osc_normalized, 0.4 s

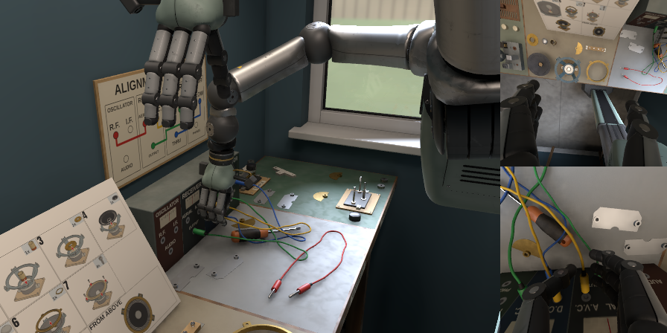R 580 -146 93, 7 -1 -100, 5 100 0, 20, tips 0 -20 145, 23 17 147, 0 18 147, -23 18 147. L 402 273 494, 0 0 -100, 0 -100 0, 126, tips 0 76 145, 23 -74 147, 0 -74 147, -23 -74 147. Base. Camera 139 767 622, 34 -87 -37, -93 -36 0

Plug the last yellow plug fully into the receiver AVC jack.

[0.000, 0.000, 0.000, 0.000, 0.000, 0.000, 0.80, 0.000, 0.027, -0.001, 0.000, -0.025, 0.000, 0.000, -0.031, 0.000, 0.000, -0.032, 0.001, 0.000, 0.000, 0.000, 0.000, 0.000, 0.000, -1.00, 0.000, 0.000, 0.000, 0.000, 0.000, 0.000, 0.000, 0.000, 0.000, 0.000, 0.000, 0.000, 0.000, 0.000, 0.000]
